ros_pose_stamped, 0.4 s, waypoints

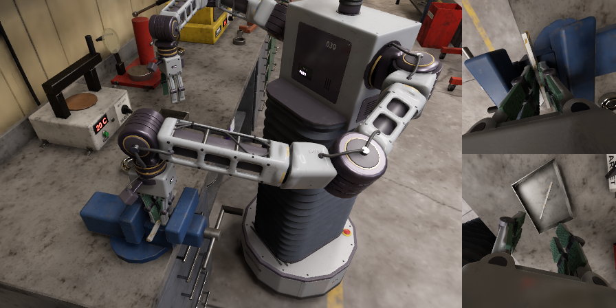R 473 -322 141, 0 1 -100, 3 -100 -1, 60. L 705 145 120, 0 0 -100, 70 -71 0, 12. Camera 801 605 685, -40 -64 -66, -85 52 1
right_pose: {position: {x: 0.4727, y: -0.3220, z: 0.1408}, orientation: {x: -1.000, y: -0.013, z: 0.002, w: 0.003}}
right_gripper: {position: 0.0597}
left_pose: {position: {x: 0.7054, y: 0.1447, z: 0.1200}, orientation: {x: 0.925, y: 0.379, z: -0.002, w: 0.001}}
left_gripper: {position: 0.0118}

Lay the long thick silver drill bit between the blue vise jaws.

right_pose: {position: {x: 0.4728, y: -0.3219, z: 0.1408}, orientation: {x: -1.000, y: -0.013, z: 0.003, w: 0.002}}
left_pose: {position: {x: 0.7054, y: 0.1444, z: 0.1130}, orientation: {x: 0.926, y: 0.379, z: -0.002, w: 0.001}}
left_gripper: {position: 0.0271}
